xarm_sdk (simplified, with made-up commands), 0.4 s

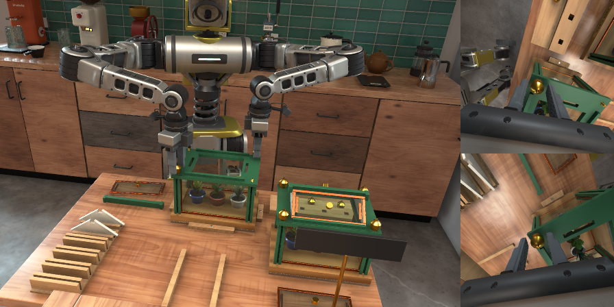R 406 -115 191, 0 0 -100, -85 53 0, 35. L 320 137 192, 0 0 -100, 99 -16 0, 35. Base. Camera 1378 -117 735, -88 14 -46, 14 99 5
right.set_servo_cartesian([406.2, -115.2, 191.3, 179.9, 0.2, -121.9])
right.set_gripper_position(274)
left.set_servo_cartesian([320.3, 137.3, 192.0, 179.8, -0.1, 80.9])
left.set_gripper_position(271)
base.move(0.0, 0.0, 0.0)

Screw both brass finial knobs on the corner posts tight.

right.set_servo_cartesian([406.2, -115.2, 191.3, 179.9, 0.2, -122.1])
right.set_gripper_position(3)
left.set_servo_cartesian([320.3, 137.3, 191.4, 179.8, -0.1, 80.8])
left.set_gripper_position(1)
base.move(0.0, 0.1, 0.0)
